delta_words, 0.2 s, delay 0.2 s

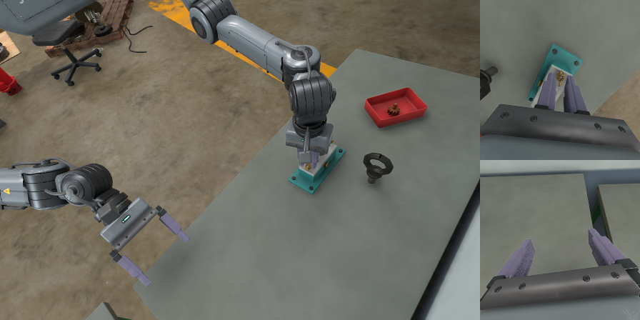R -253 502 157, 59 62 -52, -58 -12 -80, 94. L 64 563 396, -1 100 0, -91 0 41, 19. Base. Camera 1456, -16 79 59, 98 20 0

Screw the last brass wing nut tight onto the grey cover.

R left 1 L left 1 down 16 away 1 cw 2 B500500500
